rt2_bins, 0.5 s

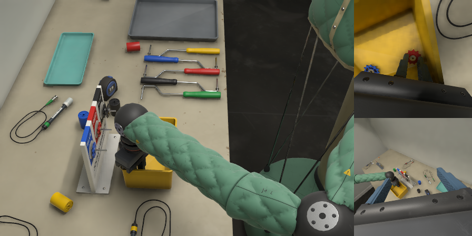R 622 -269 1368, 74 53 -40, 57 -82 -3, 110. L 741 171 826, 0 0 -100, 74 67 0, 22. Camera 782 883 1762, -15 -69 -71, -98 21 0

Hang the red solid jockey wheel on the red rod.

0 128 128 128 128 128 128 0 128 128 126 128 128 128 222
